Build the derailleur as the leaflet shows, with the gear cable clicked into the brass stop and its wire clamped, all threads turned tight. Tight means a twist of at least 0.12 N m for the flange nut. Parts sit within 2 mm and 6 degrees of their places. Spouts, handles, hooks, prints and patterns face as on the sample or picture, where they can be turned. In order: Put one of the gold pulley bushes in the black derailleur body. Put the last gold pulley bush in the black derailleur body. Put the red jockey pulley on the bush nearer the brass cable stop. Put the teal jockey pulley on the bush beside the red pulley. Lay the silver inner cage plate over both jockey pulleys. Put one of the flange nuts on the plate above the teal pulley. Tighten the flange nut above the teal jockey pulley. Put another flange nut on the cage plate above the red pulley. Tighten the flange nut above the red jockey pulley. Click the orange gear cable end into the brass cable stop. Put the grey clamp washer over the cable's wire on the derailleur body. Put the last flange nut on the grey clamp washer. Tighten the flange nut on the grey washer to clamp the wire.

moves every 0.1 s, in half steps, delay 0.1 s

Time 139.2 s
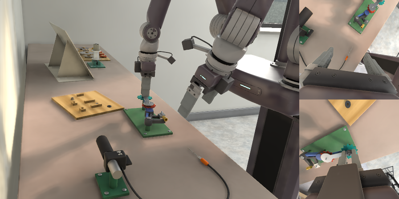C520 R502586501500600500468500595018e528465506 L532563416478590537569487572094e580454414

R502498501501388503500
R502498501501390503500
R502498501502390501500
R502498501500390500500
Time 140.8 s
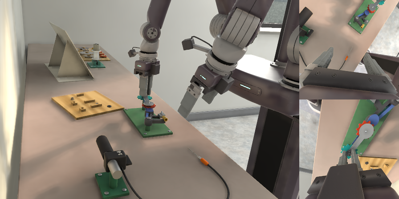C520 R502586501500600500443500418009e529464506 L532563416478590537569487572094e580454414

hold
R502498501500524500500
R502498501500566500500
R502498501500598500500
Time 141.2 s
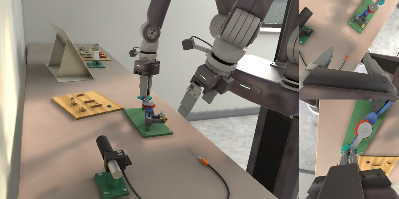C520 R502586501500600500427500432009e529464506 L532563416478590537569487572094e580454414

R502498501500608500500
R502498501498608499500
R502498501498610499500
R502498501500610500500
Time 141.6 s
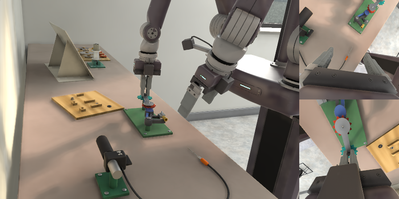C520 R502586501500600500400500504009e528464506 L532563416478590537569487572094e580454414

R502498501500608500500
R502498501498610499500
R502498501498610499500
R502498501500610500500
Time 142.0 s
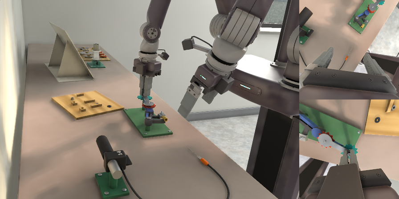C520 R502586501500600500433500574009e528464506 L532563416478590537569487572094e580454414

R502498501500610500500
R502498501498610499500
R502498501498610499500
R504498501500610500500
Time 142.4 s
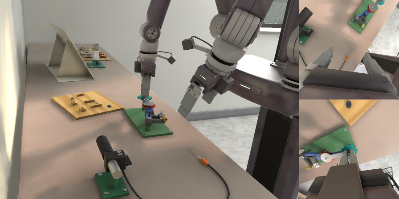C520 R502586501500600500506500600009e528464506 L532563416478590537569487572094e580454414

R504498501500608500500
R504498501498604499500
R504498501498594499500
R502498501500580500500
